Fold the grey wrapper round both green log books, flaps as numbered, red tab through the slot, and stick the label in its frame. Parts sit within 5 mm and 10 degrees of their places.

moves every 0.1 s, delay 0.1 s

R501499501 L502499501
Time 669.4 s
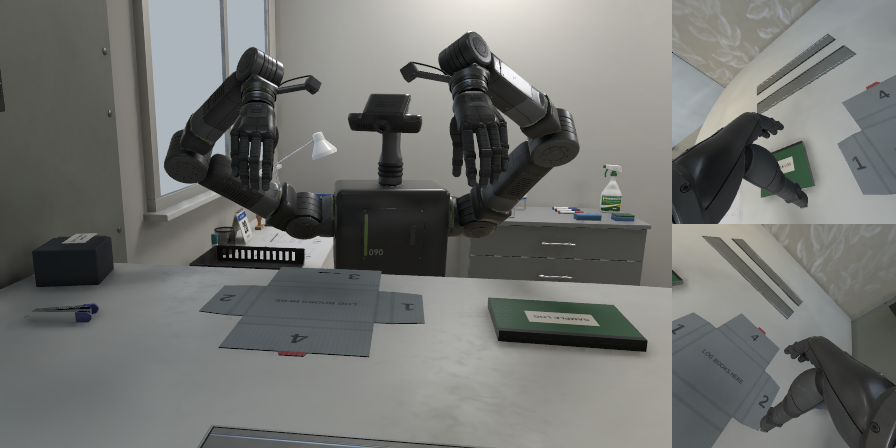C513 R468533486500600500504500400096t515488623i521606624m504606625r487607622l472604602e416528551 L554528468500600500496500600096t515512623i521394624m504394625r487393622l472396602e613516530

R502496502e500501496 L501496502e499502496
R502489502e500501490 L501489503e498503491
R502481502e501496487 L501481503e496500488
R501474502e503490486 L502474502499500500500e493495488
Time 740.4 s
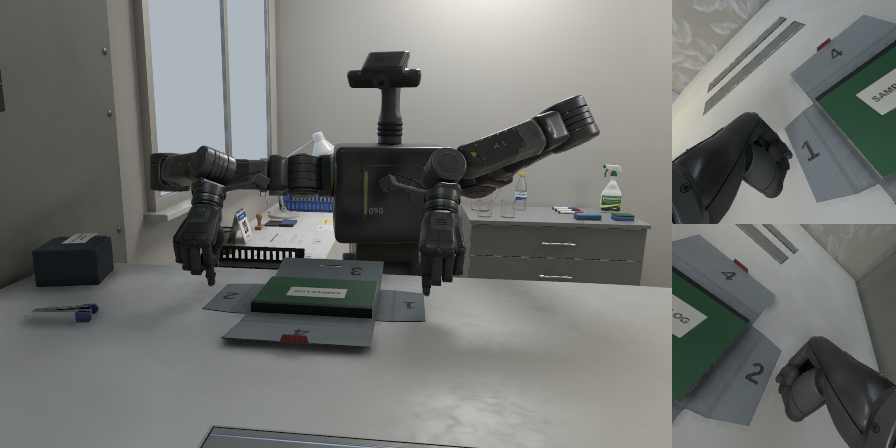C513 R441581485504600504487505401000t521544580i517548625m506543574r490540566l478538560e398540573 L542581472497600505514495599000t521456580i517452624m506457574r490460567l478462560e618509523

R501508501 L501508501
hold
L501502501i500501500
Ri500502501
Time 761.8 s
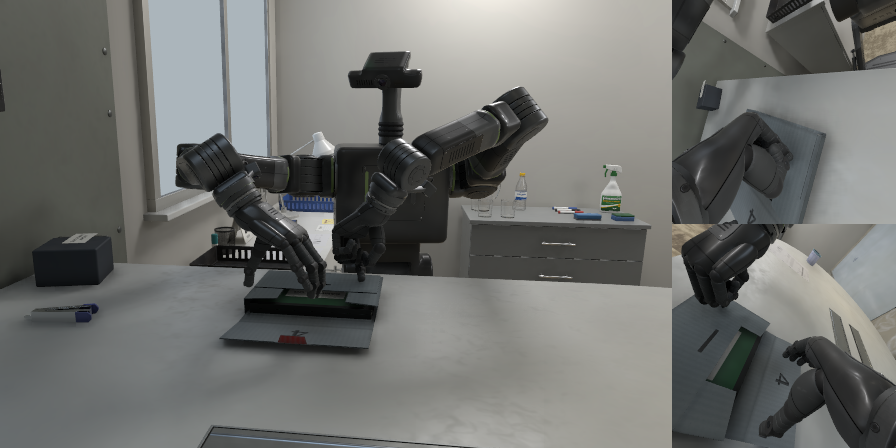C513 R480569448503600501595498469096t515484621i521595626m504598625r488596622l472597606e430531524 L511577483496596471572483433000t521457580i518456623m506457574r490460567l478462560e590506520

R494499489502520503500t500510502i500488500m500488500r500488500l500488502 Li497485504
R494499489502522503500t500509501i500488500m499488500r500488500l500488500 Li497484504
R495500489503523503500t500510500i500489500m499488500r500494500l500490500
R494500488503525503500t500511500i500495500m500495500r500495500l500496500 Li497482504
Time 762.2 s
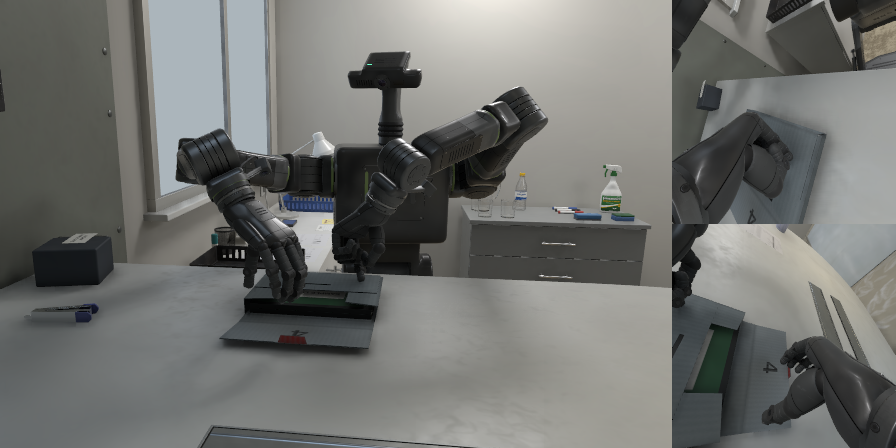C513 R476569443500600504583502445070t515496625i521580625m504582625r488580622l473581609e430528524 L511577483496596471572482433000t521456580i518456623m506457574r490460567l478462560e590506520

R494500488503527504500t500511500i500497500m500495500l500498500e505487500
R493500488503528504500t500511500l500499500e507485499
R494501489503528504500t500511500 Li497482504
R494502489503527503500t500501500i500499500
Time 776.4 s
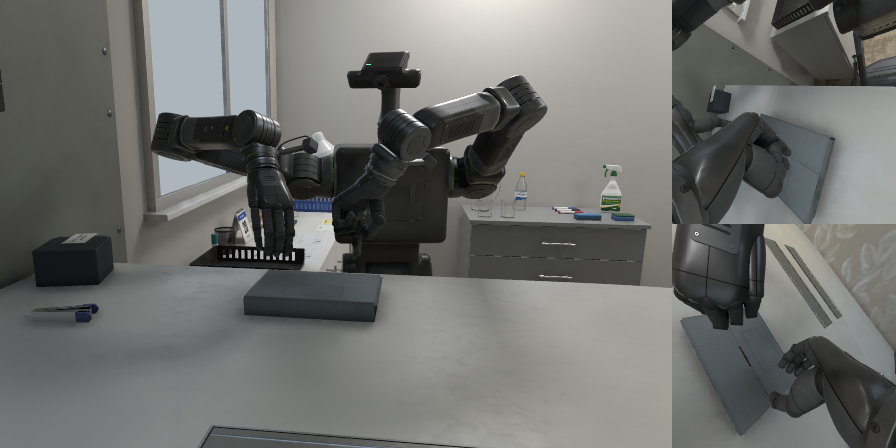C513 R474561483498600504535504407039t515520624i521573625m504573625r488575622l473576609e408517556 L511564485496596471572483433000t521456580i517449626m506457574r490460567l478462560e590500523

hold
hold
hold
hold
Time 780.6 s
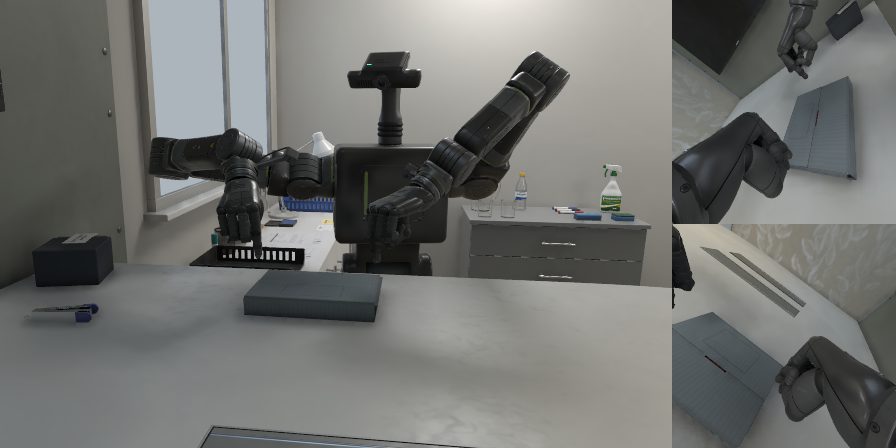C513 R464565481516597484503483402000t521544580i518548625m506543575r490540566l478539559e400532569 L520566476479596481584527547000t521456580i517452625m506457574r490460567l478462560e604486535

R491504500495508496500 L509502493506469511500e480487510
R492504501496507496500 L509503494506471511500e486493505
R494505500496507496500 L509504494506473510500e490498501
R495505500496506496500 L508505495505475509500e492502498
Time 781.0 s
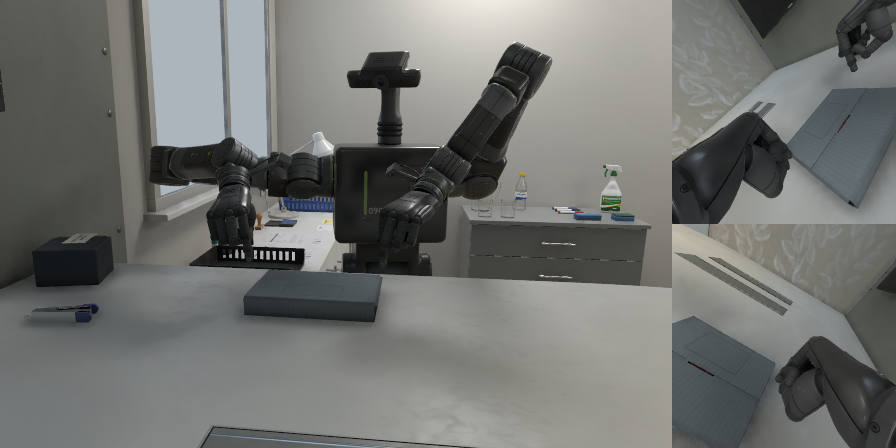C513 R460567480520595476492477403000t521544580i518548625m506543575r490540566l478539559e399536573 L522567473473594480552532579000t521456580i517452625m506457574r490460567l478462560e598481539

R494508500496506496500 L506507495505476508500e496506493
R493512500496507496500 L506511495505474509500e499513486
R495520500497506497500 L504520496504478508500e505523477
R499530500498504498500 L502530498503485505500e510534469
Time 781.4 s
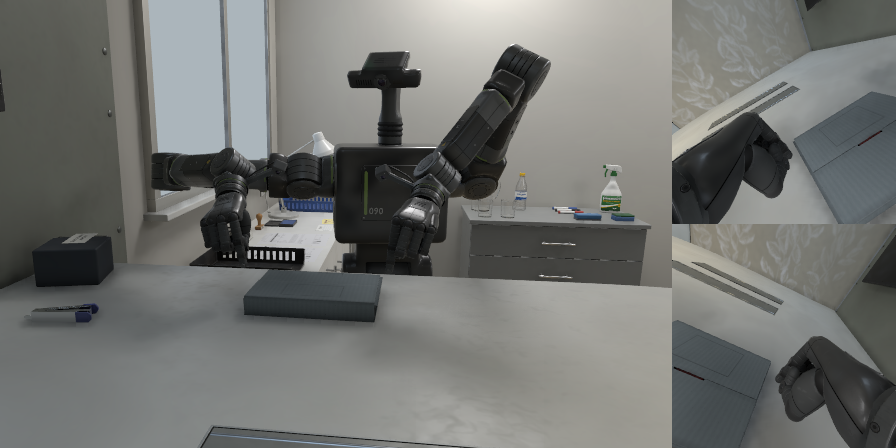C513 R457570480523592469482473405000t521544580i518548625m506543575r490540566l478539559e398540577 L525570471469592476519531593000t521456580i517452625m506457574r490460567l478462560e597484537

R504529499 L499530500502493502500e510536470
R508521499 L496521500e505527479
R510510499 L493510501e500517487
R510503500 L491503502e497510492
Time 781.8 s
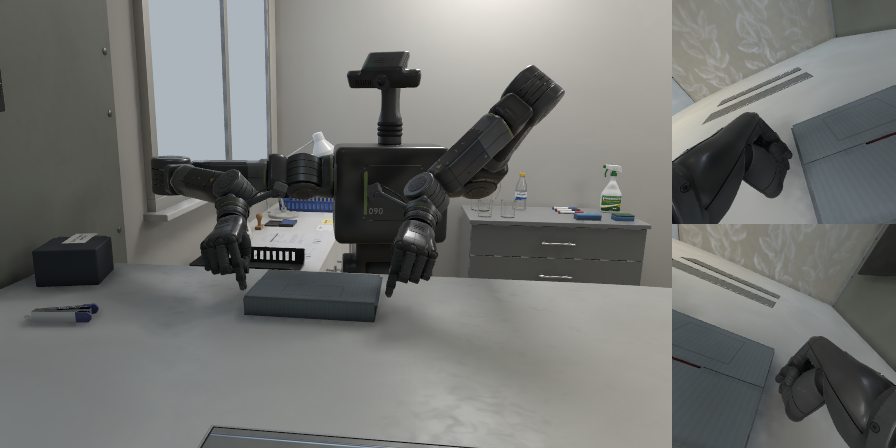C513 R457580479524591467478472407000t521544580i518548625m506543575r490540566l478539559e398542577 L524580470469592475504528596000t521456580i517452625m506457574r490460567l478462560e600496527

R508499501 L493499503e499508495
R504498501 Le503507496
R498493501 L504493501i500501500e511505499
R493483502 L509483500i500502499e519501502
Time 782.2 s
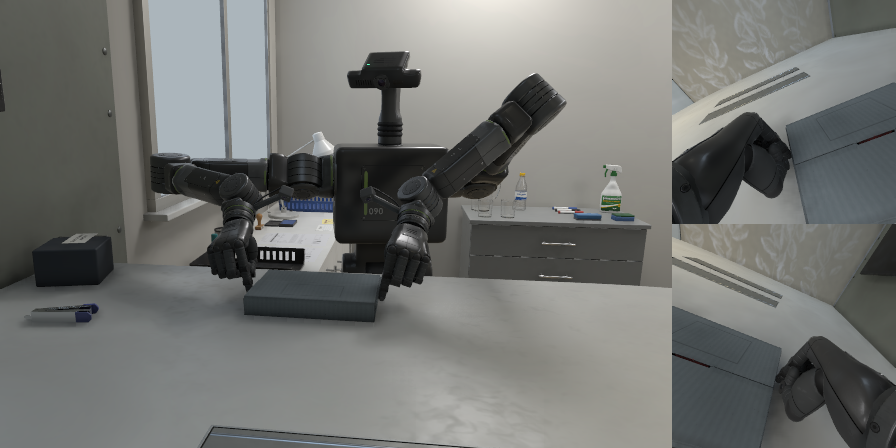C513 R460582479524591467478472407000t521544580i518548625m506543575r490540566l478539559e398540574 L521581471469592475505528596000t521456580i517452625m506457574r490460567l478462560e600499524

R491470502 L512470499i500501500e524496507
R493455502 L509456500e520484515
R497455502 L506455501e511479518
R499465502 L503465501e504481516
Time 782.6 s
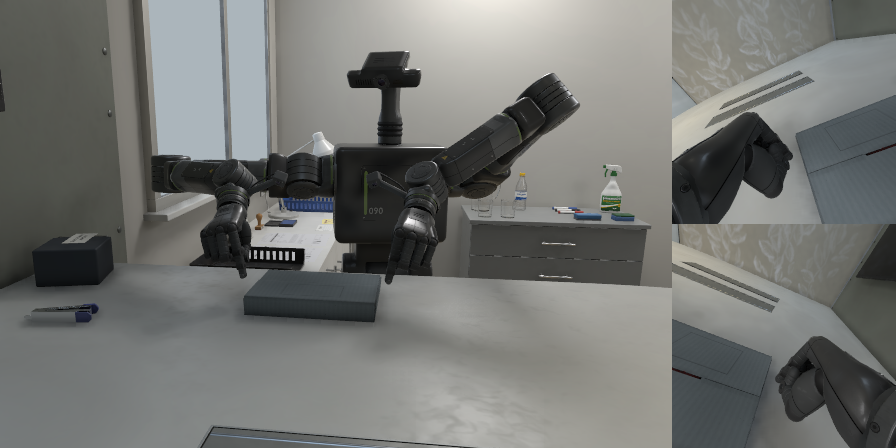C513 R457572479524591467478472407000t521544580i518548625m506543575r490540566l478539559e398541577 L525572470468591475505528596000t521456580i517454624m506457574r490460567l478462560e608498527

R500481501 L502480501e501489509
R500492500 Le500495504
hold
hold
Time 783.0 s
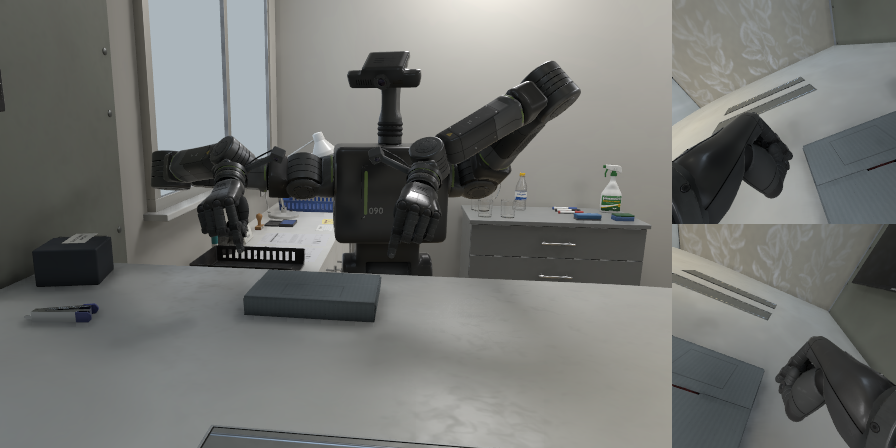C513 R456562480524591467478472407000t521544580i518548625m506543575r490540566l478539559e398539577 L525562471469591475505528596000t521456580i517454624m506457574r490460567l478462560e610492531

hold
hold
hold
Lt500499502i499495502
Lt499501517i498482504m500499511
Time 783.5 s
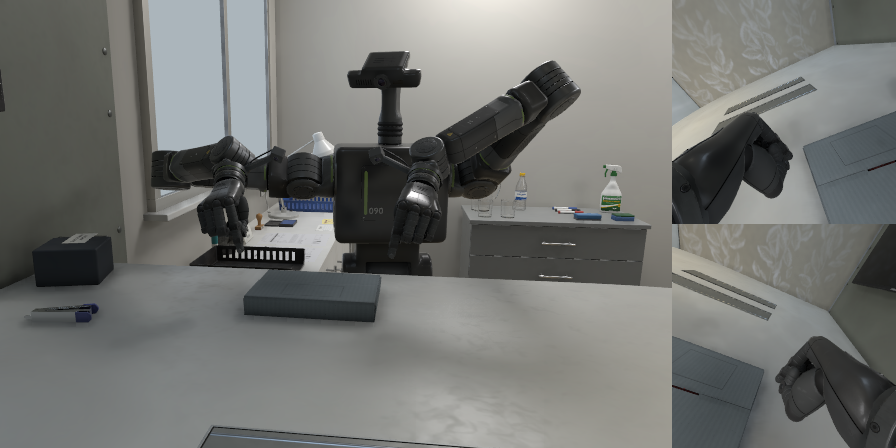C513 R456562480524591467478472407000t521544580i518548625m506543575r490540566l478539559e398539577 L525562470468591475505528596000t521456581i517453624m506457574r490460567l478462560e610492531

Lt497518538i500462504m499485535
Lt495547539i505452500m499463546l500499500
Lt496550524i507463497m499443536l501499500
Lt498537505i506478496m501458515
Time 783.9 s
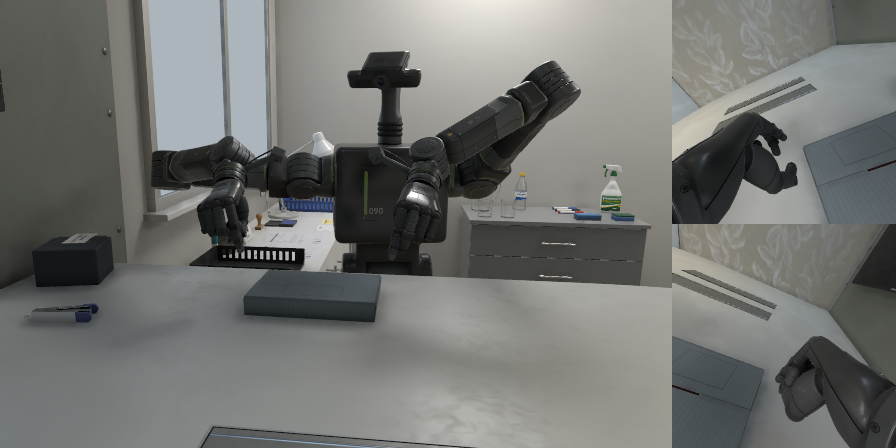C513 R456562480524591467478472407000t521544580i518548625m506543575r490540566l478539559e398539577 L525562470468591475505528596051t517486624i519408628m505432619r490460567l478461560e610492531

Lt499516498m502474502
Lt499506498m501489499
Lt500502499
L503499499499499500500t500494501i500509501m500507499
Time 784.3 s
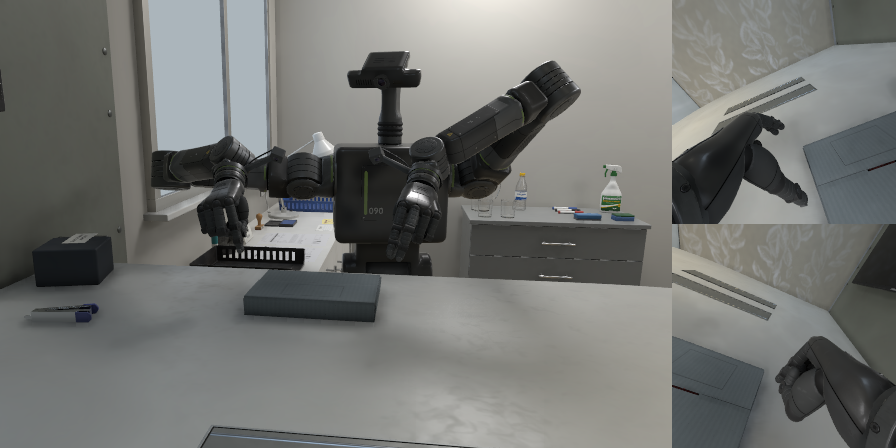C513 R456562480524591467478472407000t521544580i518548625m506543575r490540566l478539559e398539577 L525562470468591475505528596096t515511623i523394624m506395626r490460567l479461560e610492531

L506498496497496500500t500488501i500515501m500511499
L513498489495489500500t500484501i500514501m500512500
L521497481492481499500t500487500i501512500m500512500
L527496474489475498500t500488500i500512500m500513500e488509490
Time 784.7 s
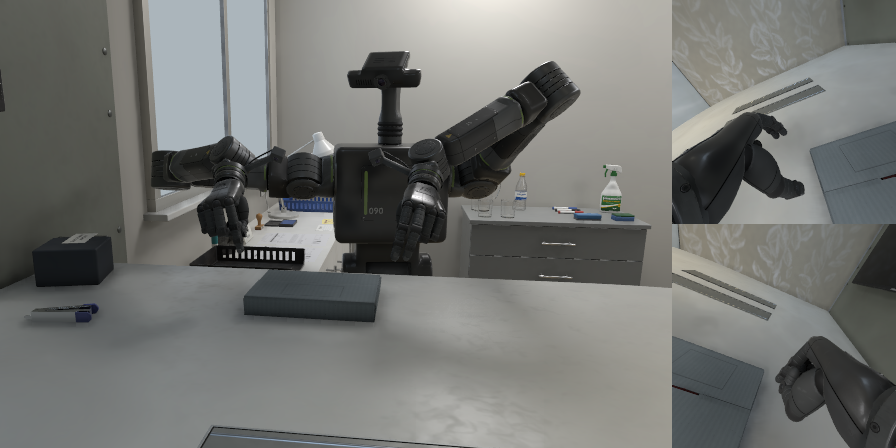C513 R456562480524591467478472407000t521544580i518548625m506543575r490540566l478539559e398539577 L528562467471590468496532595074t515497624i523410625m506407625r490460567l479461560e609493531

L529495471487473498500t500486500i500511500m500512500e489518484
L530496470487472498500t500487500i500512500m500512500e490526479
L531496469487471498500t500490500i500511500m500512500e488530478
L532497469487471497500t500493500i500505500m500510500e485532478
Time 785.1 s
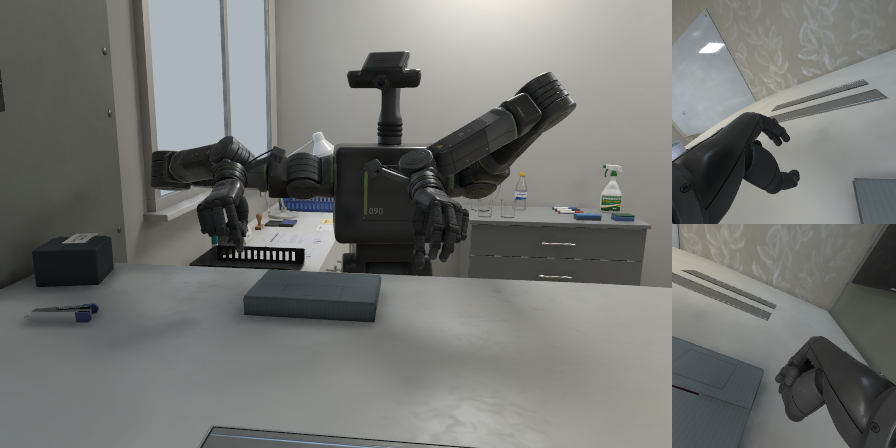C513 R456562480524591467478472407000t521544580i518548625m506543575r490540566l478539559e398539577 L540560455489584447465547581043t515482624i524425626m506423625r490460567l479461560e606498526

L531497470487471497500t500498500i500504500m500504500e479529481
R501498501 L531496470487471497500t500497500i500502500m500502500e473523485
L530496469487471498500t500494499i500505499m500503499r500500499l500500499e468520488
L530497468487471497500t500499500i500501500m500501500e465522489
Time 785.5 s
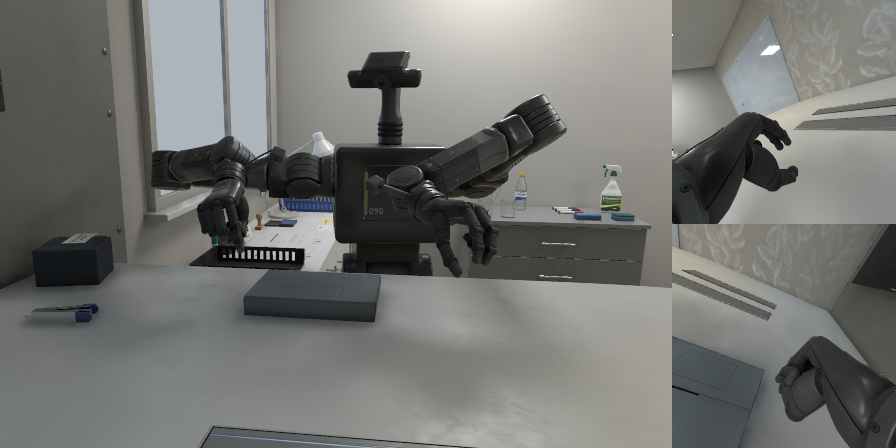C513 R456562480524591467478472407000t521544580i518548625m506543575r490540566l478539559e398539577 L553559443516574434441560553031t515477624i524431625m506430625r490460567l479461560e599509518

L530496468487472497500i500499500e465528489
L529496469487473497500t500502500e467537489
L528496470487474498500e467545490
L525497475489477498500e467546493
